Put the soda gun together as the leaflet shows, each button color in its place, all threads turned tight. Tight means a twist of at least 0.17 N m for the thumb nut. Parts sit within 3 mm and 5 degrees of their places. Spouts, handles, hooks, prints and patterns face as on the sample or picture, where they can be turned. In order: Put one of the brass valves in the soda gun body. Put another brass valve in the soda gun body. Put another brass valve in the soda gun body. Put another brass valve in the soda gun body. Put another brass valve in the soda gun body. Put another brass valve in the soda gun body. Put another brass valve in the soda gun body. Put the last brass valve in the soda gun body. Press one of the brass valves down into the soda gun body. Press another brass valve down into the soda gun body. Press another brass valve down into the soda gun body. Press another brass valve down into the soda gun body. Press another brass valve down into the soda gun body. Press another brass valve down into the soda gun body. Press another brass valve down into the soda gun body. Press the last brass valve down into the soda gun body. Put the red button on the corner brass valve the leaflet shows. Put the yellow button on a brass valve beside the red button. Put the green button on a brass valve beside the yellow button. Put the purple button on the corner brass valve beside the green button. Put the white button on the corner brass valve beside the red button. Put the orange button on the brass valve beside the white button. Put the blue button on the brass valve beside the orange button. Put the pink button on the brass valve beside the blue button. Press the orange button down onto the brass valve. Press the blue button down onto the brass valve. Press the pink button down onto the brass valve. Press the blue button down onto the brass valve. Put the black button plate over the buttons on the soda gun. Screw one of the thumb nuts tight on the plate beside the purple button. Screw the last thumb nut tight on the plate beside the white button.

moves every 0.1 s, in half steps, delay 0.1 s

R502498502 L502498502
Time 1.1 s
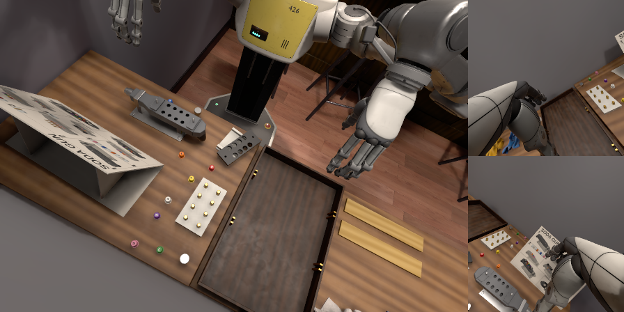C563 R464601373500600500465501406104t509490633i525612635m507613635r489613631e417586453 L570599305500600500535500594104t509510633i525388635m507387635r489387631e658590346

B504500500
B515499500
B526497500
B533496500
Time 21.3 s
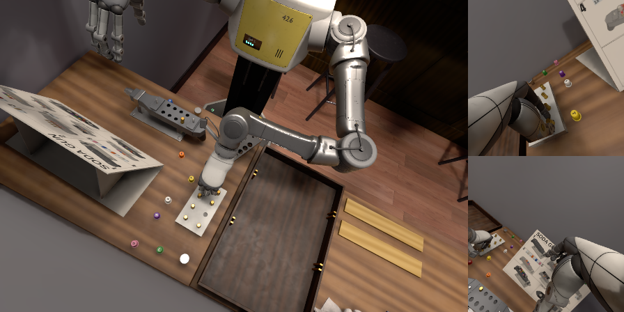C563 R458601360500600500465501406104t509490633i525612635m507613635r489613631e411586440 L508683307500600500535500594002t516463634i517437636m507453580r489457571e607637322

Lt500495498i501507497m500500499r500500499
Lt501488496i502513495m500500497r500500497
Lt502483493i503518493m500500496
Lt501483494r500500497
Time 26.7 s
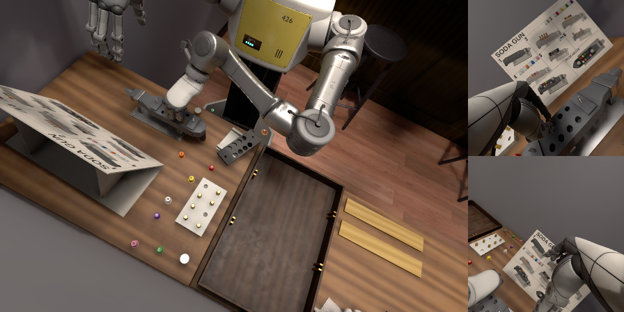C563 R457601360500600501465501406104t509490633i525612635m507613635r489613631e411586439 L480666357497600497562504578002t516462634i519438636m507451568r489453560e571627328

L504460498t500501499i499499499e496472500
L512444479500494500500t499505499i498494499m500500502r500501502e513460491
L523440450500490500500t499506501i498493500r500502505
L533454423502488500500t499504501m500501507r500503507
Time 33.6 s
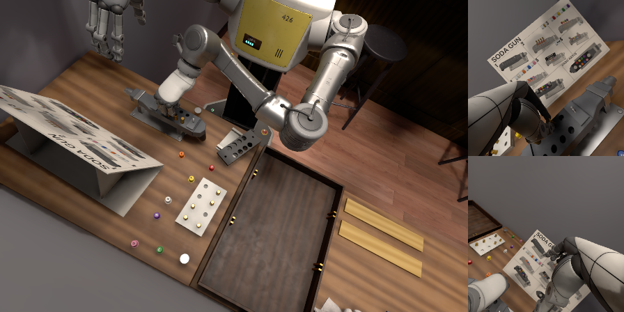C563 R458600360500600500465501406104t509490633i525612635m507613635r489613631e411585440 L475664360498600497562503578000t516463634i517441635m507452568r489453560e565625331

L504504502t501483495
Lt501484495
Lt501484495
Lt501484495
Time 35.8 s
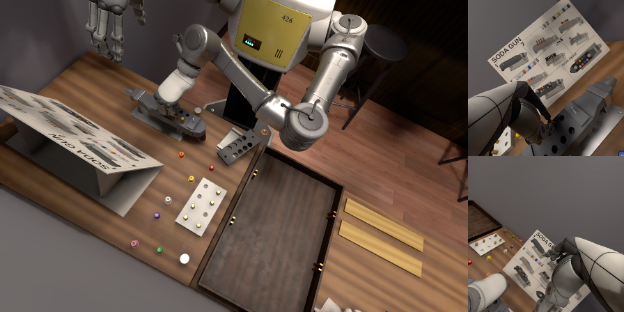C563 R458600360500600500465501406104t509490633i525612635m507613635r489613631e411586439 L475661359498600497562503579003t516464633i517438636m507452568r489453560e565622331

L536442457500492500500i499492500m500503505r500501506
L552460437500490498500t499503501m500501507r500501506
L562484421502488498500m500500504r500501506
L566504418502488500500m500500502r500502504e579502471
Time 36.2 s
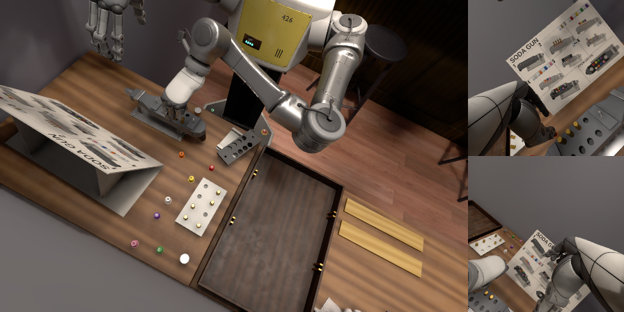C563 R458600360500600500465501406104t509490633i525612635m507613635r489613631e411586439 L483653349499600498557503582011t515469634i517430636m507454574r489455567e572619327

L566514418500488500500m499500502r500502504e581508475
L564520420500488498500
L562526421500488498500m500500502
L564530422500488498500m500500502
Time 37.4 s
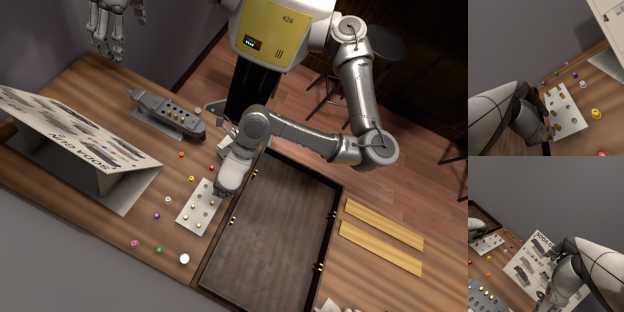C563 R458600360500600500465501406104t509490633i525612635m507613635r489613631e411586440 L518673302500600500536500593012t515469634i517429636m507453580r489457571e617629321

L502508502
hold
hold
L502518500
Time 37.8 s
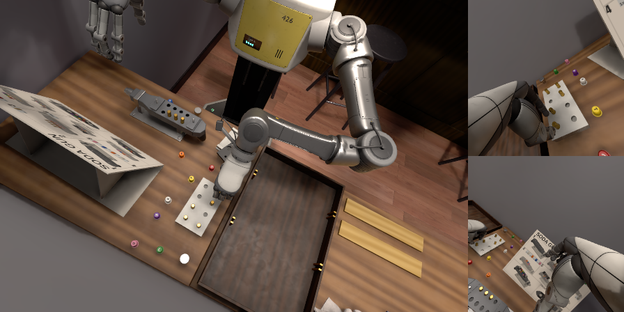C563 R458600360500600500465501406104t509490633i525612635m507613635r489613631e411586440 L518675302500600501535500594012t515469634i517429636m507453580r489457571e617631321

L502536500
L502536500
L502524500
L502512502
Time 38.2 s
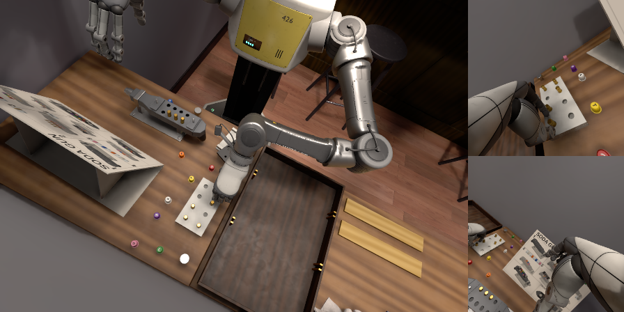C563 R458601360500600501465501406104t509490633i525612635m507613635r489613631e411586440 L518682302500600501535499594012t515469634i517429636m507453580r489457571e617636322

hold
hold
Lt500499500i500502500
Lt501496500i500505500
Li500506500
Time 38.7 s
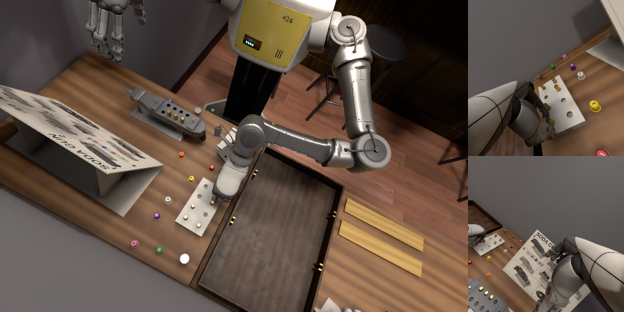C563 R458601360500600500465501406104t509490633i525612635m507613635r489613631e411586440 L518682302500600500535500594011t515469634i517430636m507453580r489457571e617636322

Lt500496500i500506500
Lt501497500i501506500
Lt501497501i501506500
Lt501497501
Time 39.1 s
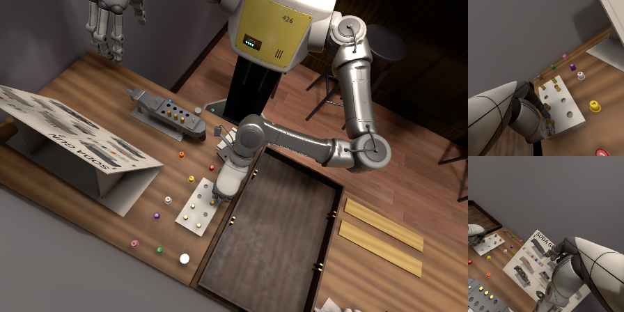C563 R458601360500600500465501406104t509490633i525612635m507613635r489613631e411586440 L518682302500600500535500594002t516464634i517437636m507453580r489457571e617636322

Lt500498499i500505498
Lt501491497i502511496m500500498r500499498
Lt501485494i503516493m500500496r500500497
L502496502t502483494i503517494r500500497
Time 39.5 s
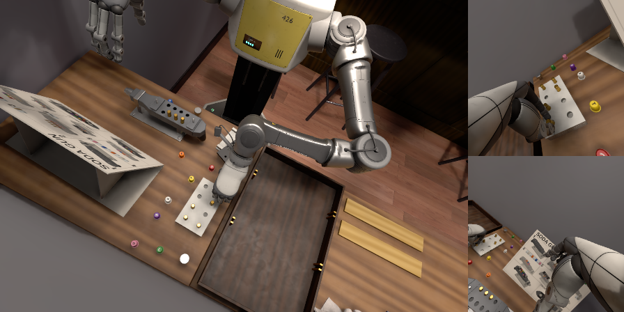C563 R458601360500600500465501406104t509490633i525612635m507613635r489613631e411586440 L518682302500600500535500594001t516463634i518440636m507453579r489456570e617636322

L502476502t502483494i503517493m500500497r500500497
L499450506500502500500t502483494m500500497r500500497
L488426519498506500500t501484495m500500497r500500497e483456492
L475416536500510500500t502484494m500500497r500499497e471446491
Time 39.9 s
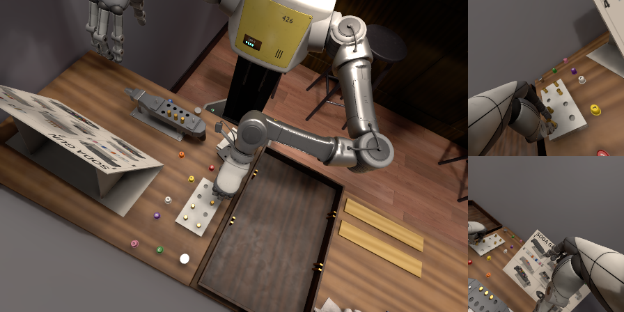C563 R458601360500600501465501406104t509490633i525612635m507613635r489613631e411586440 L518676303500600500536500593000t516462634i519440636m507453574r489456566e617634321

L456424558500512500500t502484494m500500497r500499497
L445444575500512498500t502483494m500500497r500499497
L436458582500512500500t502484494m500500497r500499497
L434466586500512500500t502484495m500499497
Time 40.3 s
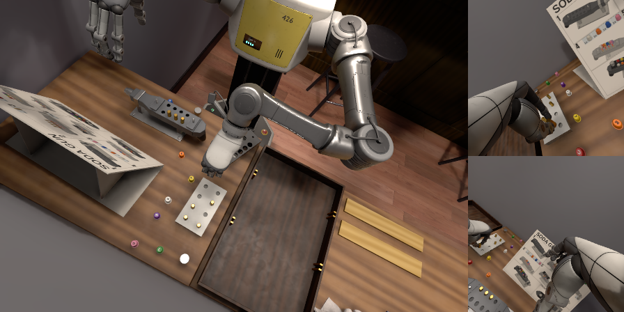C563 R458601360500600501465501406104t509490633i525612635m507613635r489613631e411586440 L507662315500600500544500590000t516462634i519440636m507453570r489455562e608625320

L435468588500512500500
L435470588502512500500t502484495r500499499e418478512
L435474588502512500500
L433478588500512500500
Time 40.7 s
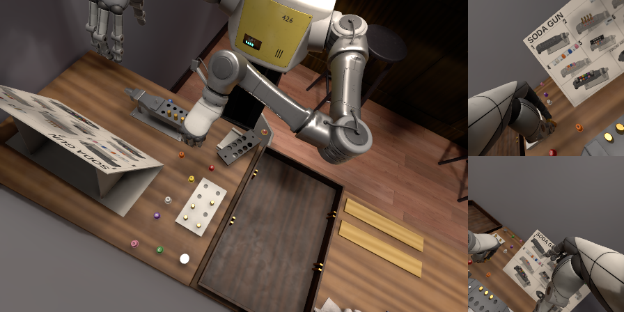C563 R458600360500600501465501406104t509490633i525612635m507613635r489613631e411586440 L493656334500600500551500586000t516463634i519440635m507452568r489454560e590621322

L433484588500510500500
L433488588500510502500
L435496588500512502500
Re500502498 L440506583500512502500e428478535
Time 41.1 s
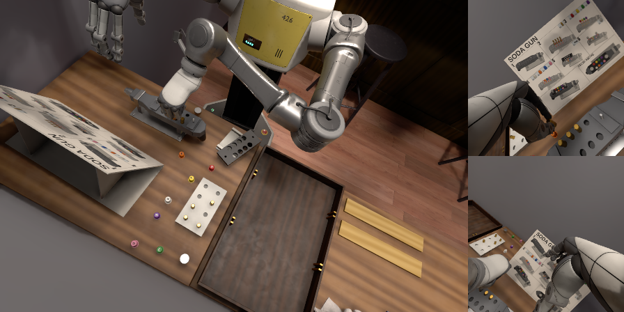C563 R457601360500600501465501406104t509490633i525612635m507613635r489613631e411586439 L476653355501600500559500581000t516463634i519440635m507452568r489454560e567618330

L458522560502508502500e456470524
L479530532502504502500e479488512
L495522512e494506503
Le498510498
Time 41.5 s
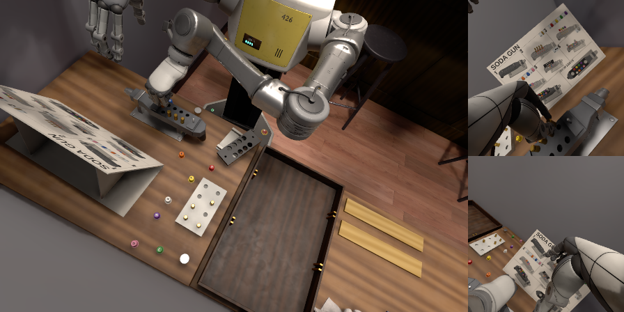C563 R457601360500600500465501406104t509490633i525612635m507613635r489613631e411585439 L470658363500600500562500578000t516463634i519440635m507452568r489454560e560614333

Lt503483494
hold
L504500500
L502512498498500500500
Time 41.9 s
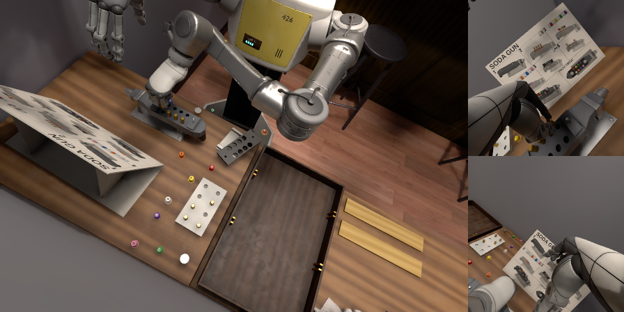C563 R457601360500600500465501406104t509490633i525612635m507613635r489613631e411585440 L470658363500600500562500578000t516462634i519440636m507452568r489454560e560615333

L502524496
L502524498498500502500
L504518500
L504510500
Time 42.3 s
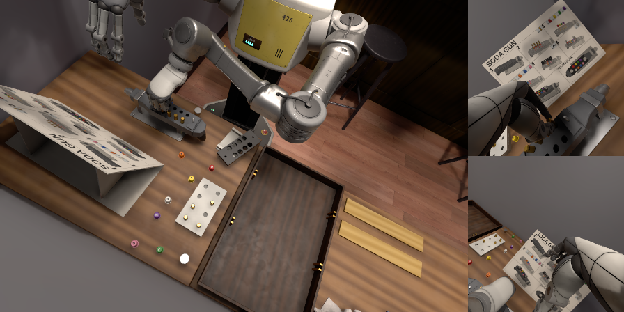C563 R457601360500600501465501406104t509490633i525612635m507613635r489613631e411585440 L469663362499600499562501578000t516462634i519440636m507452568r489454560e560617333

L504504500
L500500498
L498500496t504483495i501516494
L500502498t505483495
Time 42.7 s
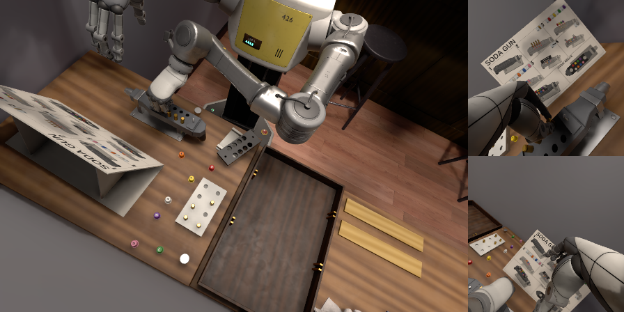C563 R458600360500600500465501406104t509490633i525612635m507613635r489613631e411585440 L469664362499600499562501578000t516462634i518440636m507452568r489454560e561618333

L504504502t505483495
Lt505483494
Lt505484494
Lt505484494
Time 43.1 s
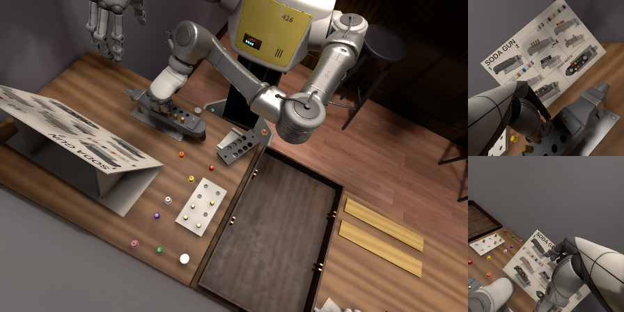C563 R458601360500600500465501406104t509490633i525612635m507613635r489613631e411585440 L469664362499600499562501578000t517462634i517440636m507452568r489454560e561619333

Lt505484494
Lt505481493i504520492
L504508500t505475490i505526488
L504514502t505474489i504528486
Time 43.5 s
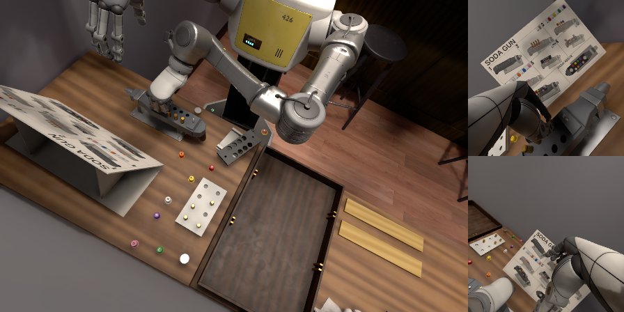C563 R458601360500600500465501406104t509490633i525612635m507613635r489613631e411585440 L469664362499600499562501578000t517461633i520439636m507452568r489454560e561619333

L504518502i503529486
L506520503i504528487
L506518503500500498500
Lt503475490i506529486
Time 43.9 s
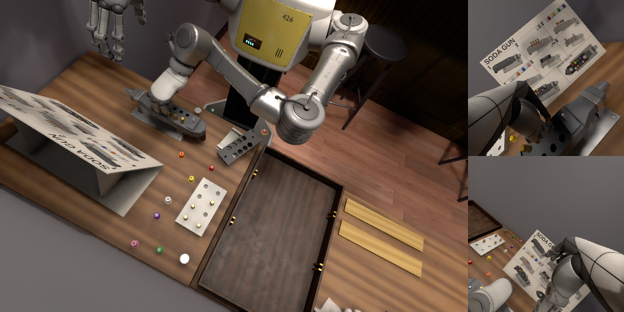C563 R458600360500600500465500406104t509490633i525612635m507613635r489613631e411585440 L470666362499600499562502578000t517460633i517439636m507452568r489454560e561620333

Lt503475490
Lt503475490
Lt502481493i504523490
L504506500t500493498i501508497
L502500502t500501500i499500500
L500498502i498500500
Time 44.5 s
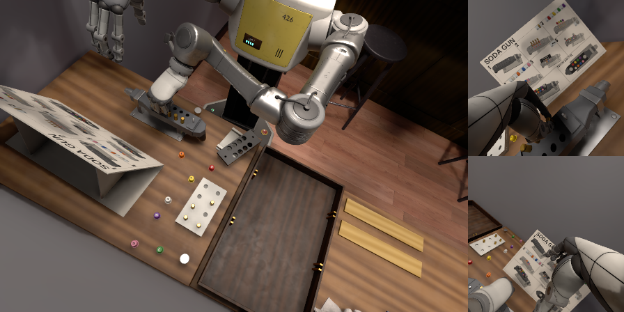C563 R458601360500600500465501406104t509490633i525612635m507613635r489613631e411585440 L470666362499600499562501578000t517461633i519439636m507452568r489454560e561620333

L502492502i500499500
L504474500500498500500t500500499e498476500
Re500502498 L507456495500494500500t500502499i500497499e502448498
L517450467500484500500t499507500i499492499m500501503r500501503e515434493
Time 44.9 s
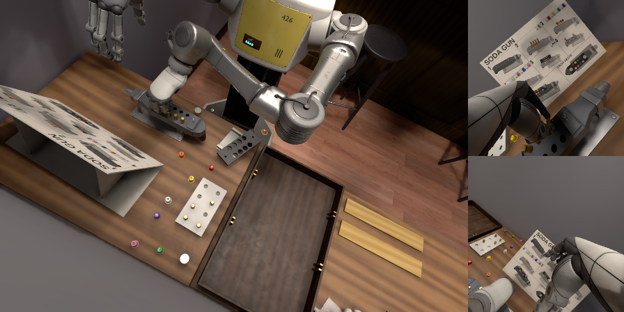C563 R458601360500600500465501406104t509490633i525612635m507613635r489613631e411586439 L469664362500600499562501579002t516463633i517437636m507452568r489454560e560618333

L528456438500476500500t499507501m500503505r500501506e530454485
L538480417500470500500t499504501i499495500m500501507r500501506e542484478
L543504406500468500500t500501501r500501506
L543520402500468500500m500500503r500501505
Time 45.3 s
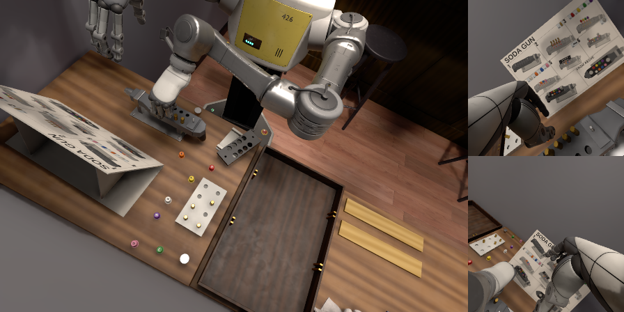C563 R458600360500600500465500406104t509490633i525612635m507613635r489613631e411585440 L474655351500600499549501587011t515469633i516429635m507454573r489455565e566608330

L541518403500470500500i500501500m500500502r500501504
L543520406500470500500m500500502
L543520406500468500500m500500502
L543520404500468500500m500500502e531508489
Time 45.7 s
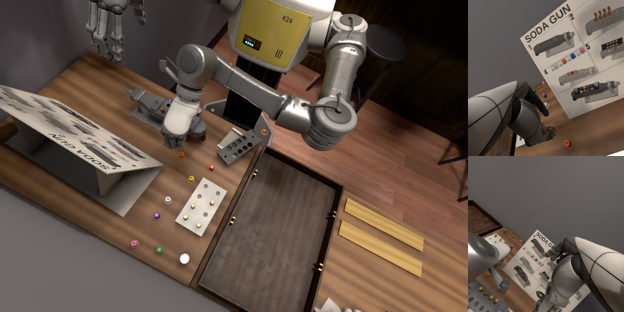C563 R458600360500600500465501406104t509490633i525612635m507613635r489613631e411586440 L483660330500600500528500596011t515469634i516429635m507454576r489456571e576612326

L543520404498470500500m500500502
L543520404498470500500m499499502
L541522405500468500500
L541526407500468500500m500499501
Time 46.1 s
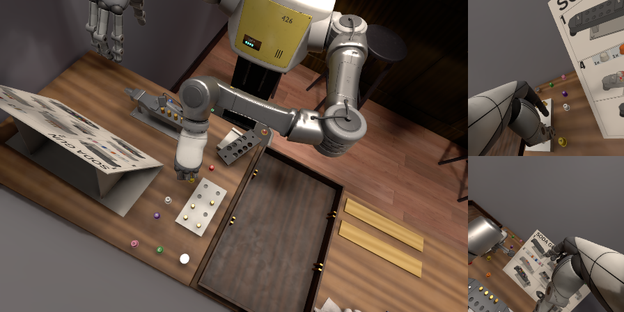C563 R458600360500600500465501406104t509490633i525612635m507613635r489613631e411586440 L492665309500600500505500600011t515469634i516430635m507454579r489456571e583614324

L538532415498472500500
L525536444498482500500m500500501
L512538475498490500500e494518501
Re498502496 L505526494
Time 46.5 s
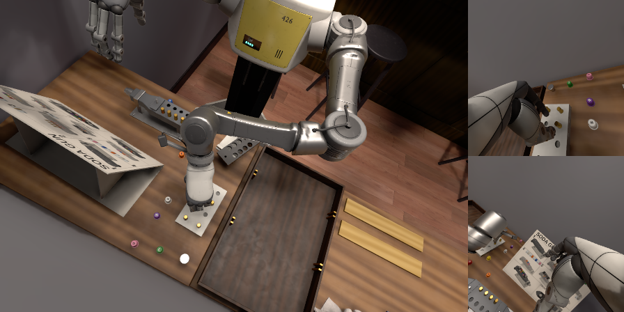C563 R458601360500600500465501406104t509490633i525612635m507613635r489613631e411586440 L499673291500600501484499599011t515469634i516430635m507453580r489456571e585619323

hold
hold
hold
L502518502
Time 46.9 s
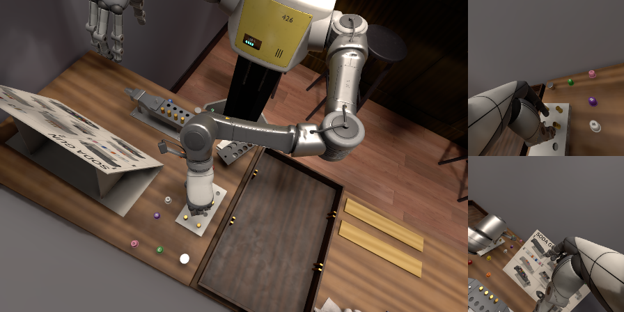C563 R458601360500600500465501406104t509490633i525612635m507613635r489613631e411586440 L499675290500600500483500599011t515469634i517430635m507453580r489456571e585619323

L500536502
L500538502
L502524500
L504510502
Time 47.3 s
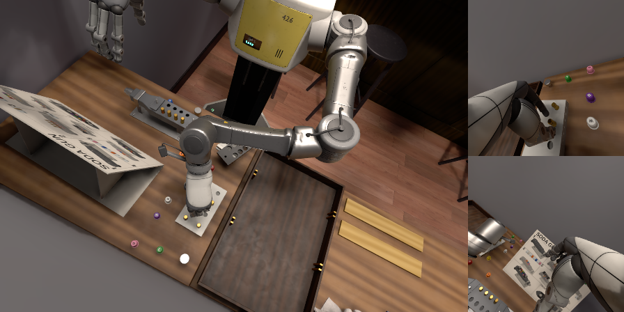C563 R457601360500600501465501406104t509490633i525612635m507613635r489613631e411586440 L499682290501600500484500599011t515469634i517430635m507453580r489456571e584623323

hold
hold
hold
L502498500
hold
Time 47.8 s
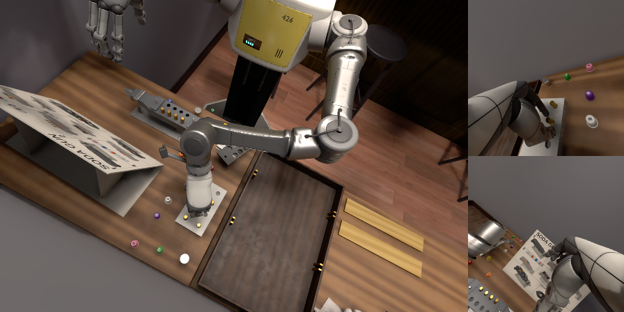C563 R458600360500600500465501406104t509490633i525612635m507613635r489613631e411586440 L499683291500600500484500599011t515469634i517430635m507453580r489456571e584623323

L502498500
hold
L502500500
hold
hold
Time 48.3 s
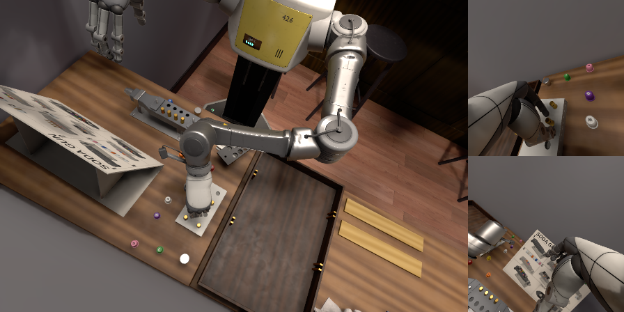C563 R458601360500600500465501406104t509490633i525612635m507613635r489613631e411586440 L499683290500600500484500599011t515469634i517430635m507453580r489456571e584624323

hold
L504496502
L504494502
hold
L502498502
L502500502
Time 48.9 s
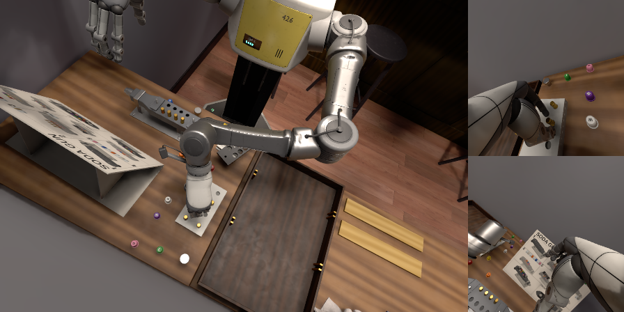C563 R458601360500600500465501406104t509490633i525612635m507613635r489613631e411586440 L499682290500600500484500599011t515469634i517430635m507453580r489456571e584623323

hold
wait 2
Lt500497500i500503500
Lt501496500i500505500
Li500505500
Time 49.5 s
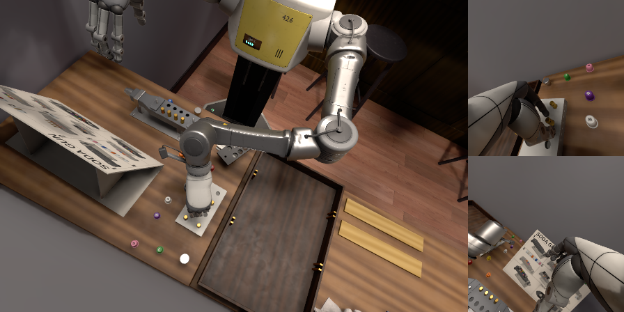C563 R458601360500600500465501406104t509490633i525612635m507613635r489613631e411586440 L499683290500600500484500599009t516468634i517431636m507453580r489456571e584624323

Lt501496500i501505500
Li501505500
Lt501497500i501505500
Lt501496500i500502500
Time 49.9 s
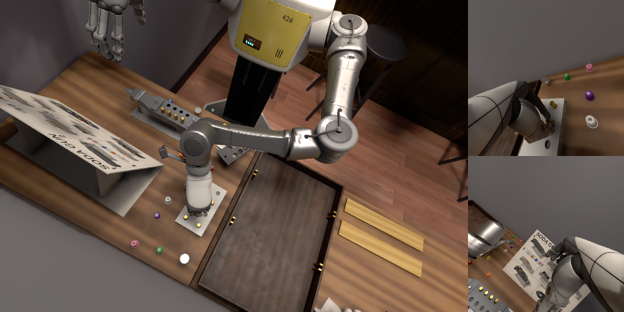C563 R458601360500600500465501406104t509490633i525612635m507613635r489613631e411586440 L499683290500600500484500599002t516463634i517437636m507453580r489456571e584623323

Lt500499500i500503499
Lt500494498i501509497m500500498r500500499
Lt501488496i502515495m500500496r500500497
Lt501483494i503518493
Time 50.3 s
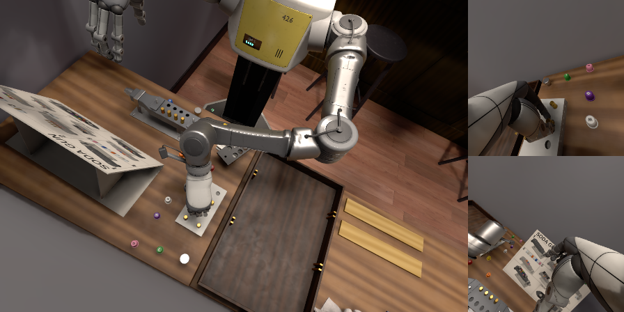C563 R458601360500600500465501406104t509490633i525612635m507613635r489613631e411586440 L499683290500600500484500599001t516463634i517439636m507453579r489456570e584623323

Lt501484494i503517493m500500497r500500497
L504486502t501483494i503517493m500500497r500500497
L504468502t501484494m500500497r500500497
L501444512t501484495m500500497r500500497
